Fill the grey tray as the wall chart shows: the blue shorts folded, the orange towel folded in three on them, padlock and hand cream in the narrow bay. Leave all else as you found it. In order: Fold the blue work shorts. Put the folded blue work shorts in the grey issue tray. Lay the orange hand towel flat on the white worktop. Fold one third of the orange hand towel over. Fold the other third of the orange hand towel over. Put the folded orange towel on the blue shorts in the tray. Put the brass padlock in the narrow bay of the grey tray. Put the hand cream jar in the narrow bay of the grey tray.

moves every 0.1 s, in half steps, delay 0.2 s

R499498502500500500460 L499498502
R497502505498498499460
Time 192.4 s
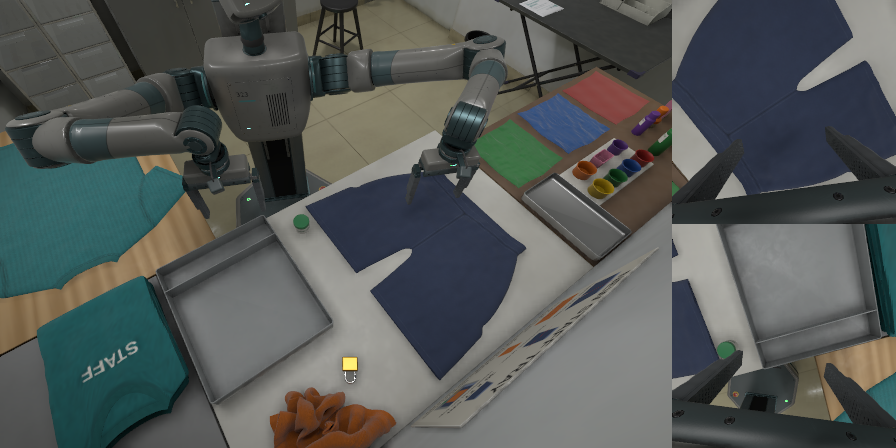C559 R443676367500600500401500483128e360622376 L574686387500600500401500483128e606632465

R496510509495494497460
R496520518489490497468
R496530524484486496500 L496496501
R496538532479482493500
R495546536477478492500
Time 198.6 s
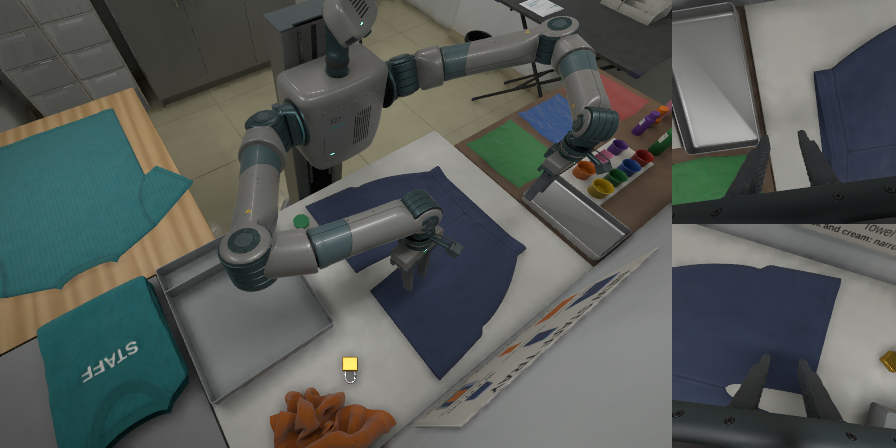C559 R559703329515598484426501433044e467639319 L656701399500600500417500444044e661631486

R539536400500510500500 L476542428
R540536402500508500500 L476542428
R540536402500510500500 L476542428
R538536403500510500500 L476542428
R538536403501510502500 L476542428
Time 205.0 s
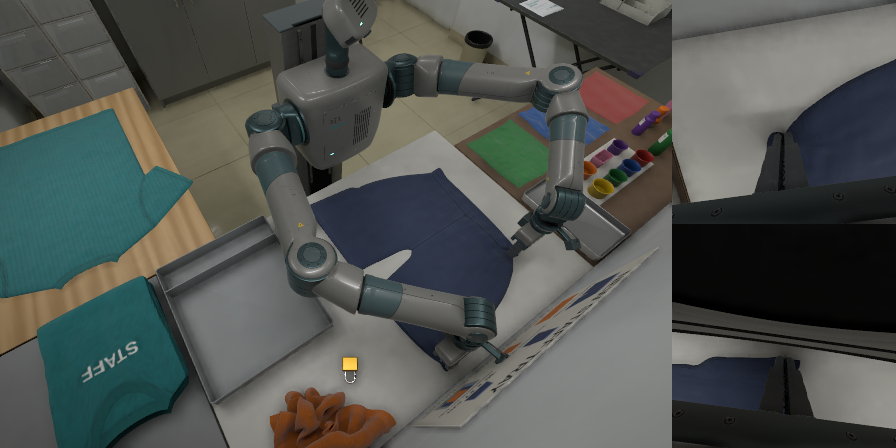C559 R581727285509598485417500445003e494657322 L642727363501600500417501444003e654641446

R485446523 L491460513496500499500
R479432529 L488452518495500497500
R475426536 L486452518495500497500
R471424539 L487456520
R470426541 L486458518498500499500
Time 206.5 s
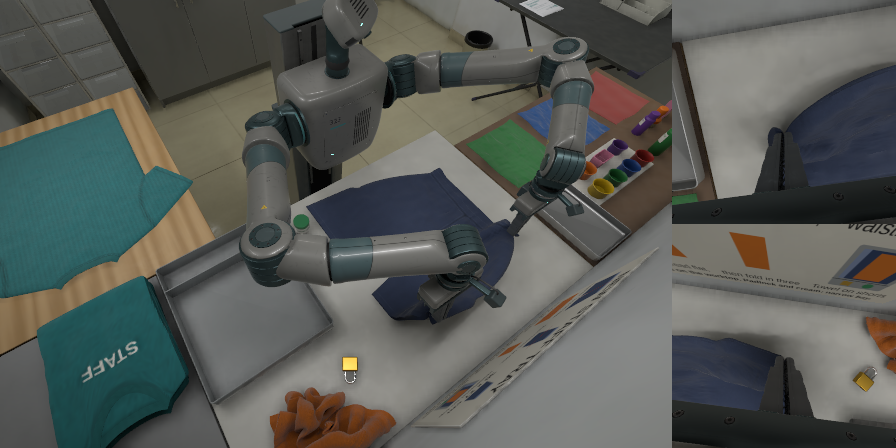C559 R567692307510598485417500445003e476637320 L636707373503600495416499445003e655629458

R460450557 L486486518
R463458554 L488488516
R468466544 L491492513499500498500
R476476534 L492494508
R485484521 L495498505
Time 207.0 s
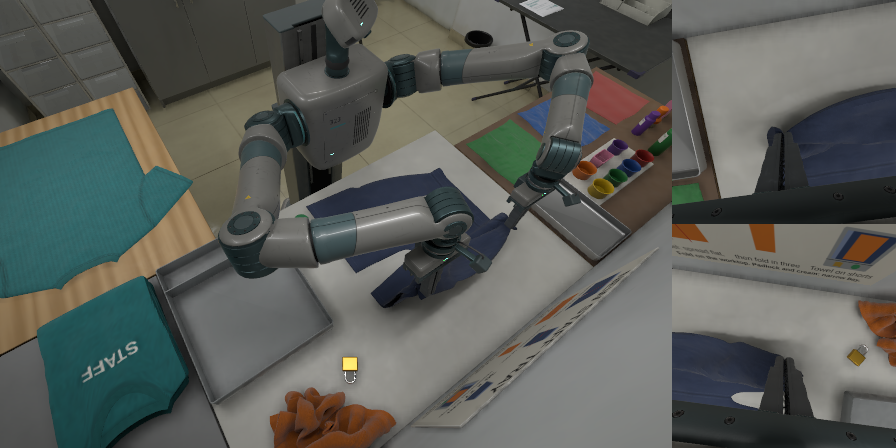C559 R559681318510598485417500445003e469629322 L633704376504600493416499445003e656627462

hold
hold
L499498502498500501500
hold
hold
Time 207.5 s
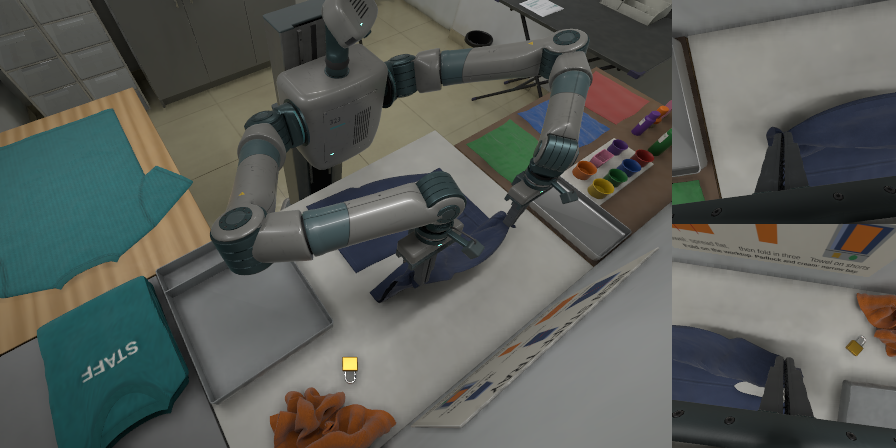C559 R556678323510598485417500445003e467628322 L633703377504600493416500445003e656627462

hold
L498498501
hold
hold
hold
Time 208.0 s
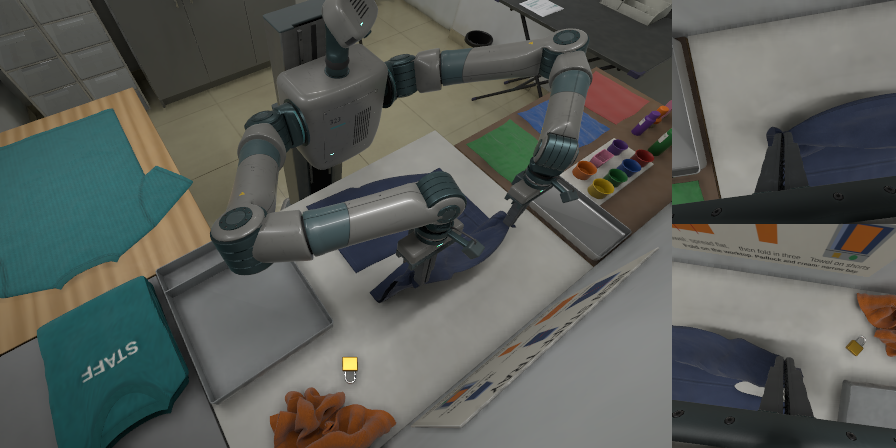C559 R556678323510598485417500445003e467628322 L633703377504600492416499445003e656627463

hold
R498494501498500499500 L500498500497498497500
R499488498495498495500 L501500498492498494500
R501480496490498492500 L505500495485500490500
R502474493485500490500 L506500492479500485500
R502470491480500487500 L508502490474500482500
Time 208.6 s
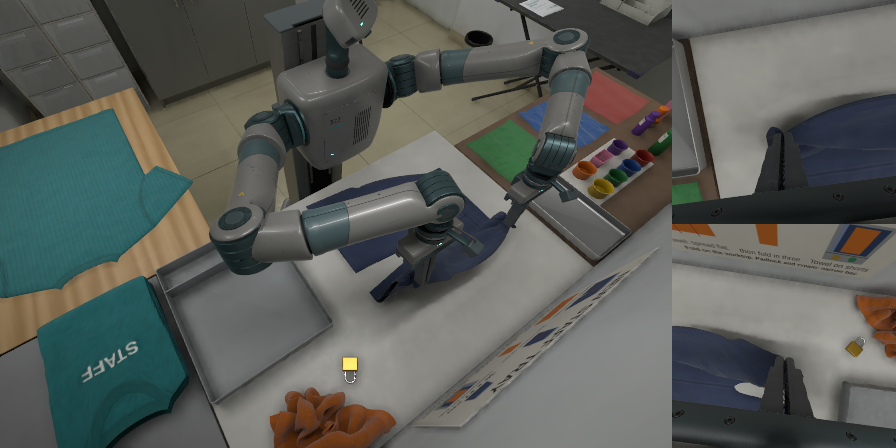C559 R556678322511598484417500444003e466627322 L633704377506599490417500445003e656627463

R504466491477500485500 L509502487472498481500
R504464491477500485500 L511502487469498479500
R504464491477500485500 L510500485468500480500e507506525
R504464491479500485500 L509500487470500481500
R504466491480500487500 L507498488472500483500
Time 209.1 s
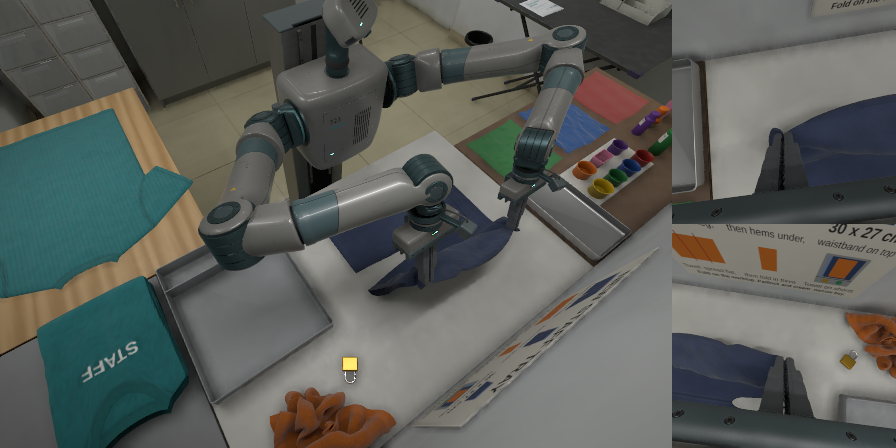C559 R557672320520593470417500444003e463625323 L635704374519594472417500444003e658628468

R502472493484500488500 L506498492477500485500
R501480496487500491500 L504498493482500488500
hold
hold
R498496501
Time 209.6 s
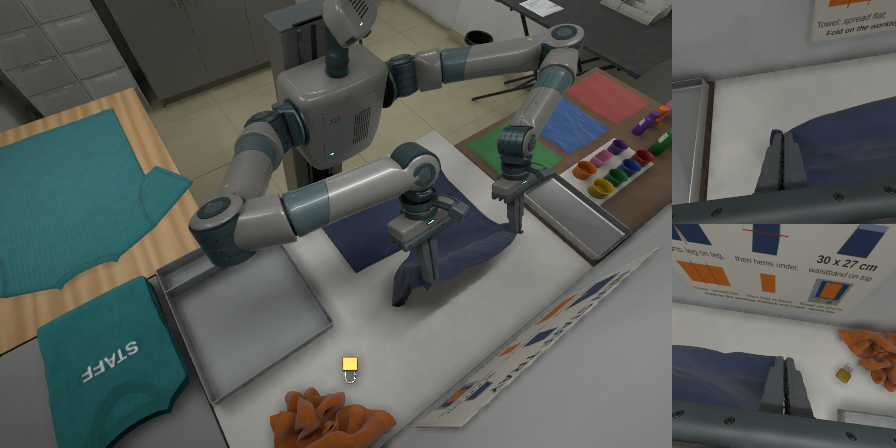C559 R558666319528587459417500444003e459623324 L637704372528585457417500445003e659630473

R498496501
hold
hold
B498500500
B491500500
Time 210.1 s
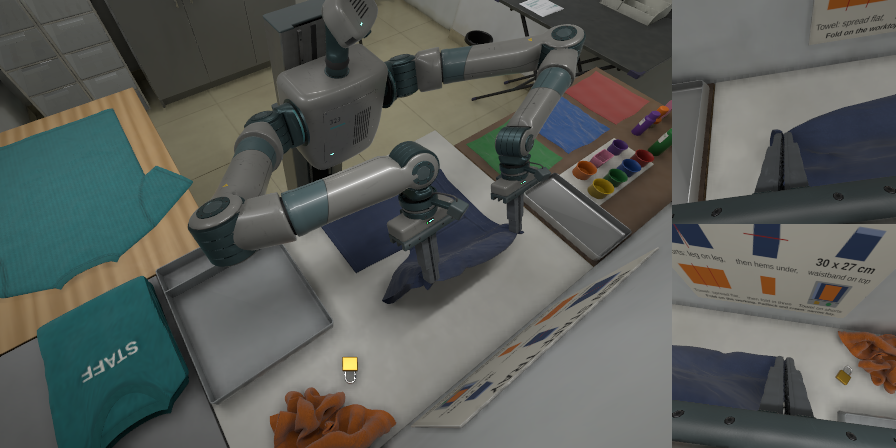C559 R558666318528587459417501444003e459623324 L637705372529585456417500445003e659630473

B479500500
B465500500
B453500500
B444500500
B437500500
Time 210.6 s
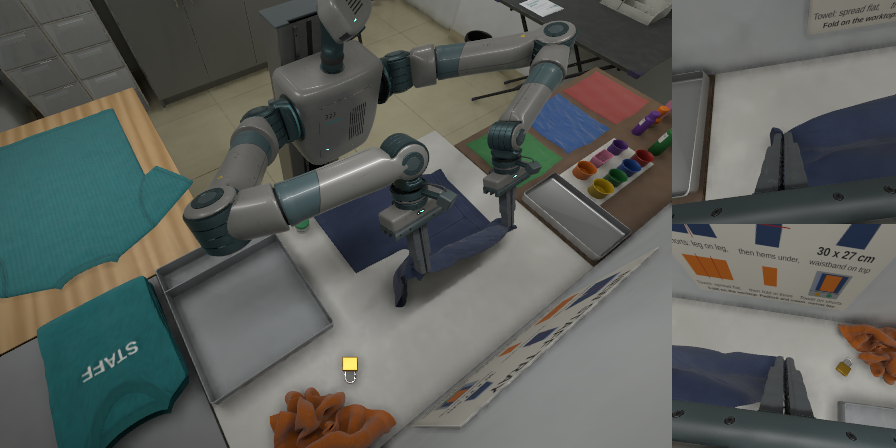C559 R553666326528587459417501444003e455623330 L631705379529585456417500445003e655630480

B433500500
B432500500
B434500500
B438500500
L500500500 B445500500
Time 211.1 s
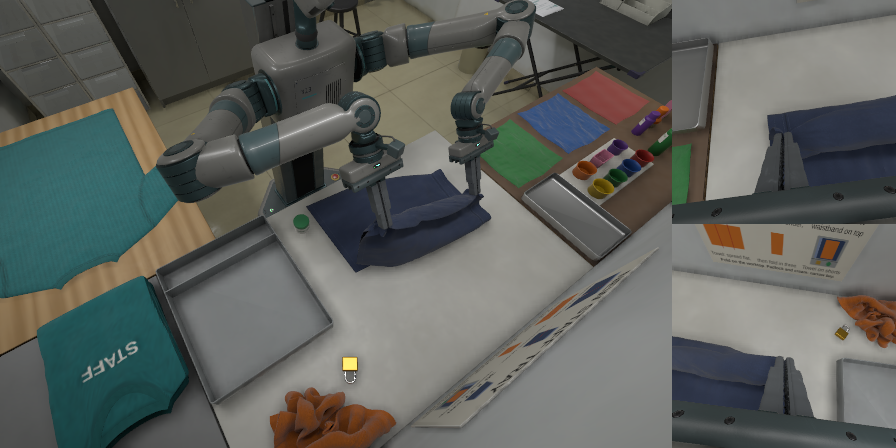C559 R534666354528587459417500444003e437623356 L613704407529585456417500445003e637630506

B454500499
B465500499
B477500500
hold
hold
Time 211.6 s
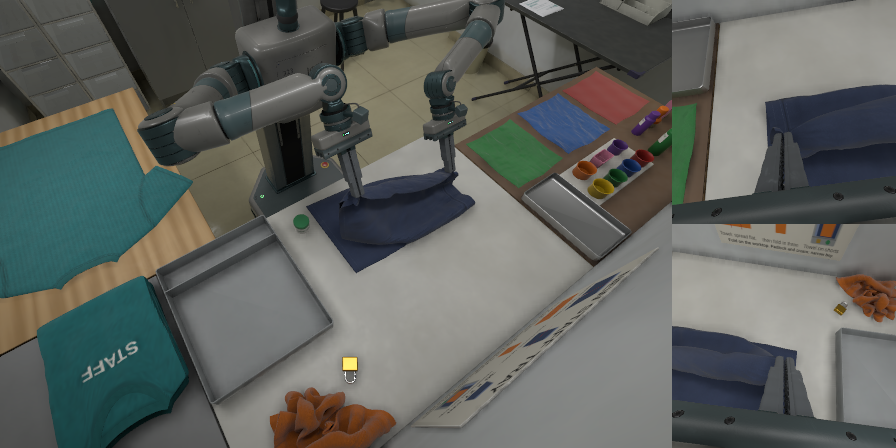C559 R520665374528586459417500444003e422623378 L599704427529585455417500445003e622630527

hold
hold
hold
hold
hold
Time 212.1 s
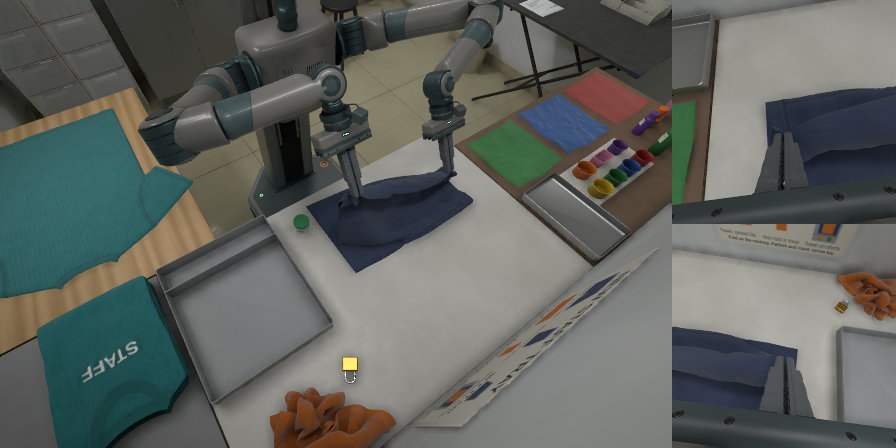C559 R520666374528587459417500444003e421623380 L599705428529585456417500445003e621630529

hold
hold
hold
hold
hold
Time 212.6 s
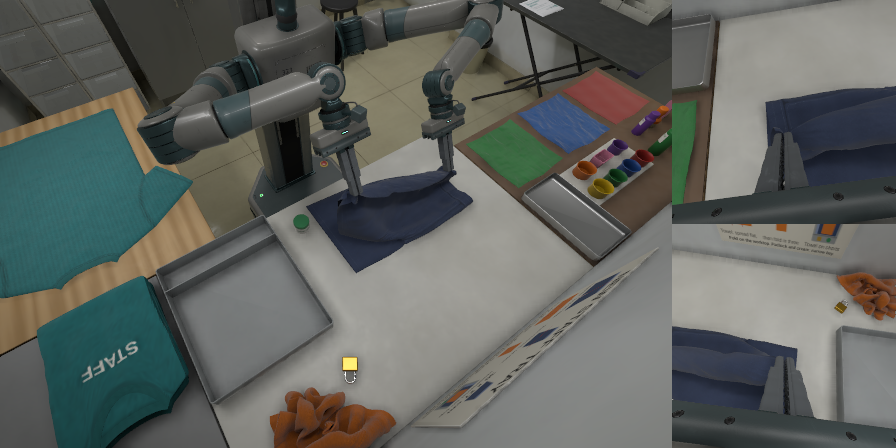C559 R520666375528587459417500444003e420623380 L598705428529585456417500445003e621630530

hold
hold
hold
hold
hold
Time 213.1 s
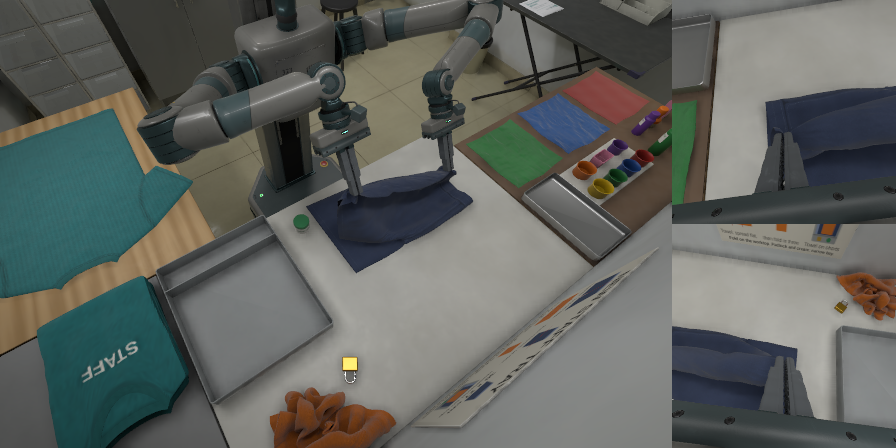C559 R520666375528587459417500444003e420623380 L598705428529585456417500445003e621630530

hold
hold
hold
hold
hold
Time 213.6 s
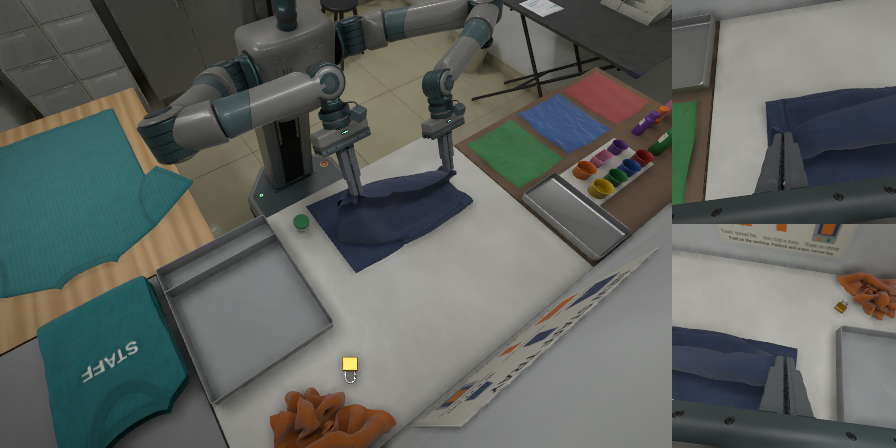C559 R520666375528587459417500444003e420623380 L598705428529585456417500445003e621630530

hold
hold
hold
hold
hold
hold
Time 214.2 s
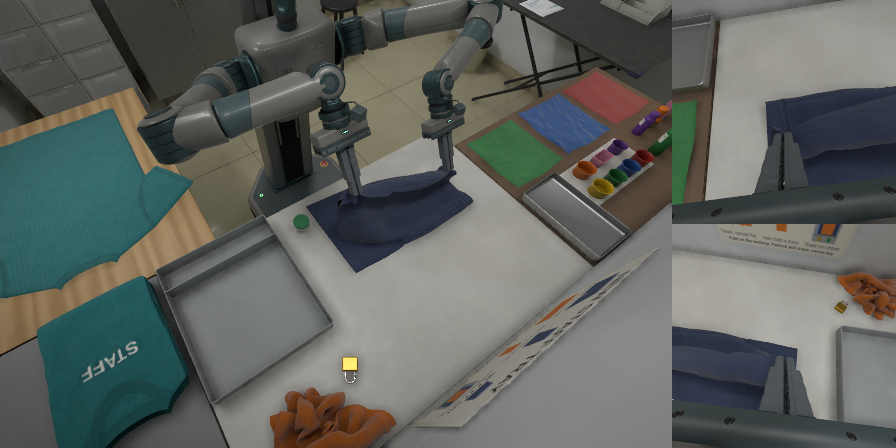C559 R520666375528587459417500444003e420623380 L598705428529585456417500445003e621630530

hold
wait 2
R501494496495500497500 L503490495497500497500
R504488491492500494500 L507482488493500496500
R510482483485500492500 L515470477487500491500
R512478476482500488500 L519462470482500488500
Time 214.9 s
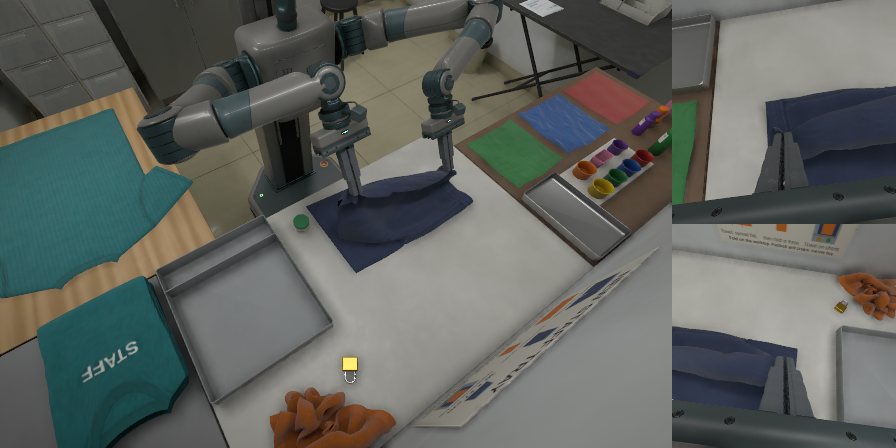C559 R520666375528586458417500444003e420623380 L598704428529585456417500445003e621630530

R517476471475500486500 L525456462479500485500
R520474466472500483500 L528452457477500484500
R521476463472500481500 L529454455474500482500
R521478463472500481500 L529458453472500483500
R521482463470500481500 L529466455472500481500
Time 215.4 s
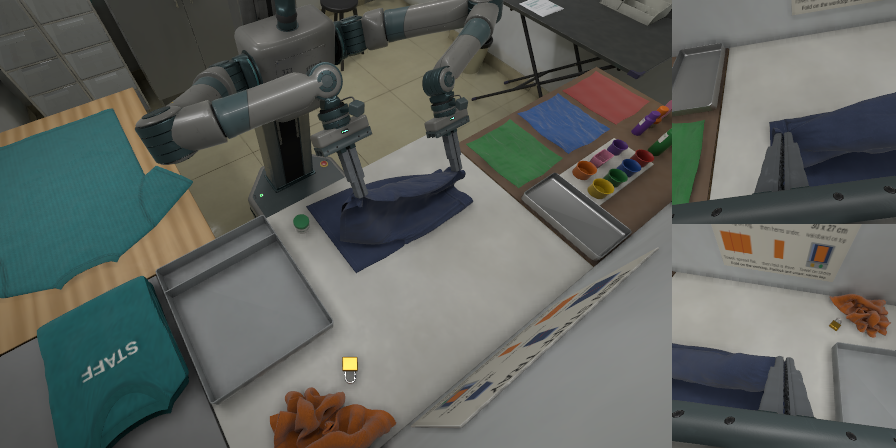C559 R523662370535578447417500444003e419623380 L603697422535576446417500445003e621630530

R523486463470502481500 L529470455472500481500e503518487
R523490463469500479500 L527472455472500481500
R523492463471500479500 L527474455470500481500
R521494463471500479500 L527478455470500481500
R521494463472500481500 L526478458469500479500
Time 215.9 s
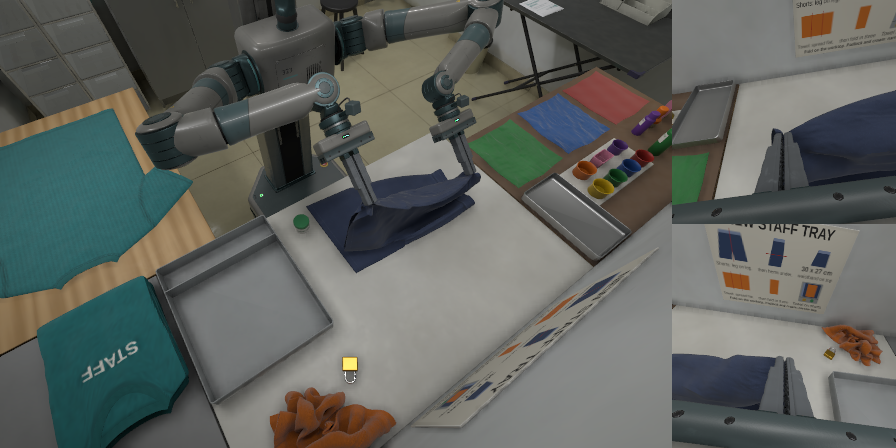C559 R528659361544560433417500445003e418626379 L609690412544560433417500445003e622633528

R520498468472500483500 L525482462472500481500
R519500470475500484500 L522484465474500482500
R514500475477500485500 L517486472480500487500
R509500481482500488500 L513490478485500490500
L507492488490500494500
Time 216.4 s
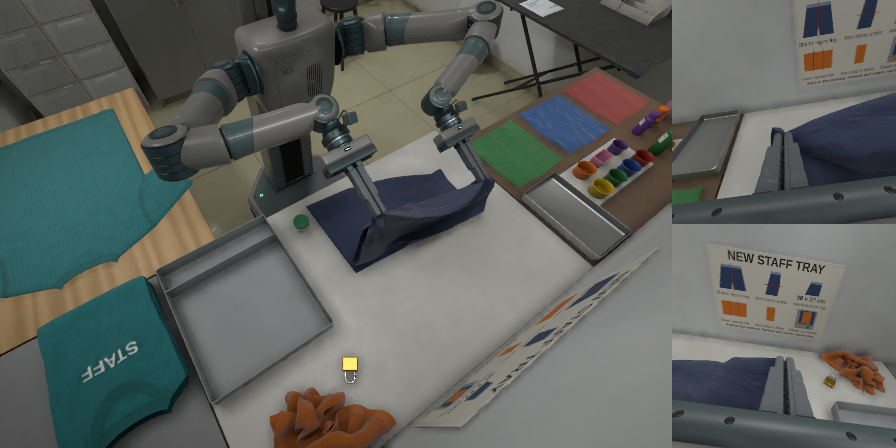C559 R533658354551539424417500445003e419633377 L615687403551539423417500445003e623640526

hold
R498498501
L499498502
hold
hold
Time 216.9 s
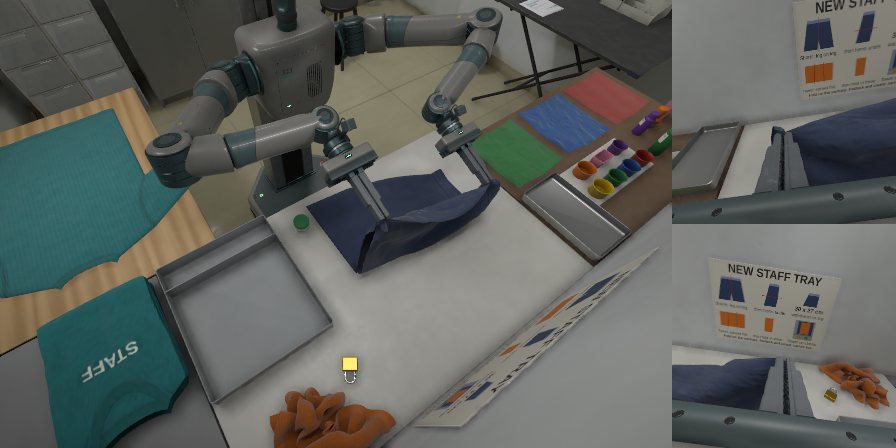C559 R534659351553531421417500445003e419636376 L617686400552531421416500445003e623644524

hold
hold
hold
hold
hold
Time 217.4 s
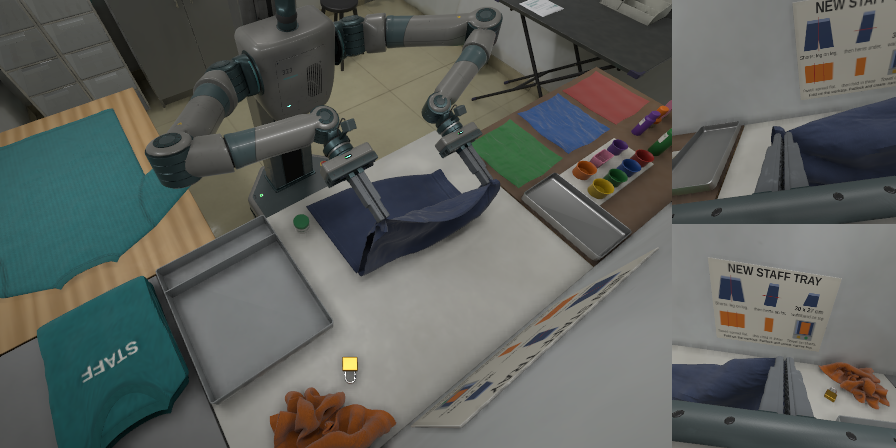C559 R534659351553531421417500445003e419636376 L617686400552531421416500445003e624644524

hold
hold
hold
hold
hold
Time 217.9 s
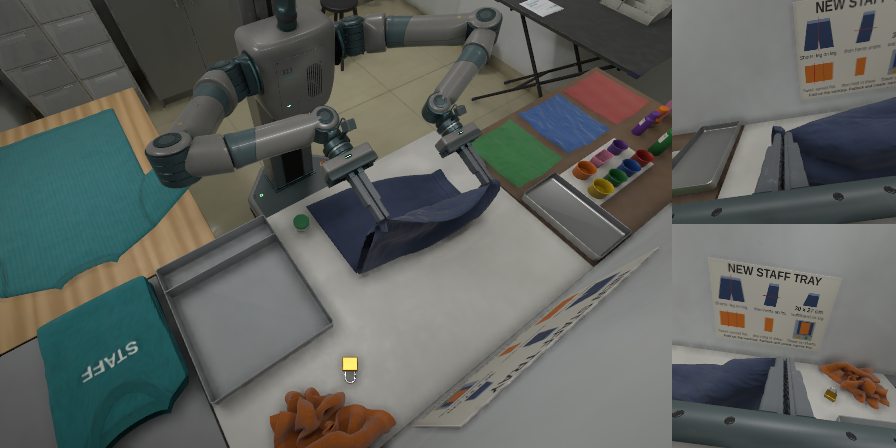C559 R534659351553531421417500445003e419636376 L617686400552531421416500445003e624644524

R499498502
hold
hold
hold
R500498500 L500498500
